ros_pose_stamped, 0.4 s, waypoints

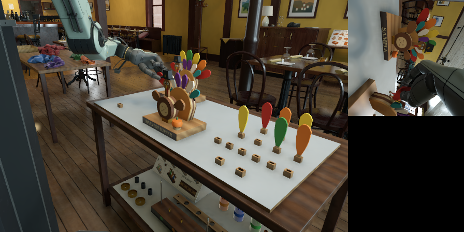R 286 513 182, 59 -67 -45, 75 67 0, 1, tips 19 44 148, 31 63 150, 8 65 150, -13 52 68. Base. Camera 370 -538 420, -2 93 -38, 100 2 1
pose: {position: {x: 0.2859, y: 0.5132, z: 0.1817}, orientation: {x: 0.349, y: 0.777, z: -0.214, w: 0.478}}
gripper: {position: 0.0007}
thumb: {thumb_x: 0.0190, thumb_y: 0.0439, thumb_z: 0.1478}
index: {index_x: 0.0309, index_y: 0.0627, index_z: 0.1497}
middle: {middle_x: 0.0085, middle_y: 0.0647, middle_z: 0.1497}
ring: {ring_x: -0.0134, ring_y: 0.0522, ring_z: 0.0676}
base: {forward: 0.0000, left: 0.0000, turn_left: 0.000}

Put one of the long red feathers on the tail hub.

pose: {position: {x: 0.2917, y: 0.5105, z: 0.1792}, orientation: {x: 0.357, y: 0.776, z: -0.200, w: 0.480}}
gripper: {position: 0.0002}
thumb: {thumb_x: 0.0203, thumb_y: 0.0608, thumb_z: 0.1419}
index: {index_x: 0.0286, index_y: 0.0542, index_z: 0.1466}
middle: {middle_x: 0.0077, middle_y: 0.0573, middle_z: 0.1463}
ring: {ring_x: -0.0133, ring_y: 0.0523, ring_z: 0.0676}
base: {forward: -0.0001, left: 0.0000, turn_left: 0.000}
